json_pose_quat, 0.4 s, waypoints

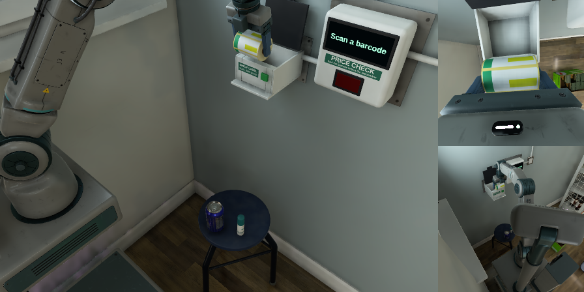R 661 -150 1121, 26 0 -97, -1 -100 -1, 84. Camera -63 -688 1563, 54 51 -67, 67 -74 -2
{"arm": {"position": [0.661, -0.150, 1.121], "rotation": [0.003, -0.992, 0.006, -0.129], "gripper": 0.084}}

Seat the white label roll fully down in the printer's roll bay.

{"arm": {"position": [0.745, -0.149, 1.109], "rotation": [0.002, -0.991, 0.006, -0.133], "gripper": 0.078}}
